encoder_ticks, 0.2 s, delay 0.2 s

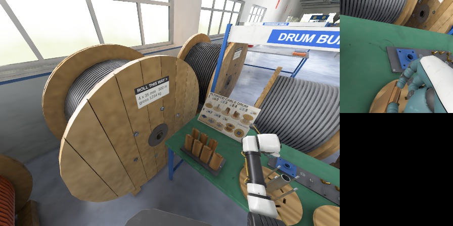R joints 24 15 85 -14 -84 65, 539 -411 969, 16 8 -98, 40 -92 -1, 15, tips 18 26 107, 17 66 108, 6 45 63, -10 42 56, -22 42 51. Torso joints 450. Base. Head 12 39. Camera 76 13 1564, 76 16 -63, 21 -98 0
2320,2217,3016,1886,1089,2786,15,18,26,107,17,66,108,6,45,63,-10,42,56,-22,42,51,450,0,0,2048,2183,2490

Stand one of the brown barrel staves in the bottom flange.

2262,2477,2993,2338,1280,2452,0,19,42,100,20,51,100,6,45,63,-11,42,56,-21,42,51,450,0,0,2048,2183,2490
